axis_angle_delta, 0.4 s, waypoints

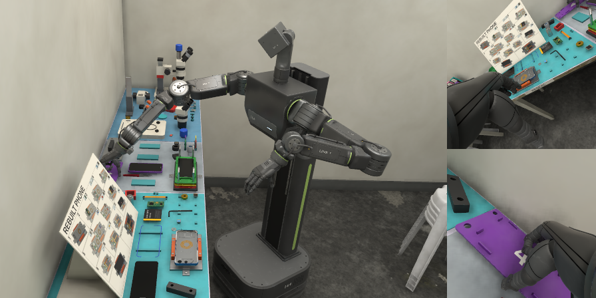R 719 -276 14, 9 15 -98, 93 -38 3, 53, tips 13 -3 104, 17 29 61, 3 97 104, -11 94 100, -16 28 52. L 386 323 206, 0 0 -100, -97 26 0, 81, tips 13 10 103, 18 -89 104, 3 -90 105, -11 -90 102, -24 -88 86. Base. Camera 1209 1214 1016, -52 -71 -48, -83 56 7

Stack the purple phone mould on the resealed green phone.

right position: -1.1 0.5 7.7; rotation: 0.40 0.91 -0.12 0.1; gripper: 3.8; thumb: -0.1 1.9 0.1; index: 0.0 0.0 0.0; middle: 0.0 -0.8 0.2; ring: 0.2 -0.8 0.2
base: 0.0 0.0 0.0
